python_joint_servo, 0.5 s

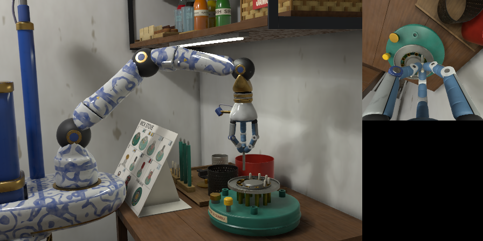R joints 7 42 -38 67 25 79 -44, 554 -260 220, 0 0 -100, 100 3 0, 3, tips 0 -10 146, 8 5 146, -8 4 146. Torso joints 532. Base. Camera -107 -1376 500, 37 92 -14, 93 -38 -3
arm.servo_j([0.125, 0.739, -0.662, 1.161, 0.435, 1.371, -0.761])
arm.gripper.move(0.003)
arm.move_thumb(0.000, -0.010, 0.146)
arm.move_index(0.008, 0.005, 0.146)
arm.move_middle(-0.008, 0.004, 0.146)
torso.move(0.532)
base.move(0.000, 0.000, 0.000)

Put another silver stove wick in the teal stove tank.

arm.servo_j([0.143, 0.725, -0.663, 1.212, 0.428, 1.335, -0.801])
arm.gripper.move(0.000)
arm.move_thumb(0.000, -0.001, 0.141)
arm.move_index(-0.003, -0.003, 0.139)
arm.move_middle(0.004, -0.003, 0.138)
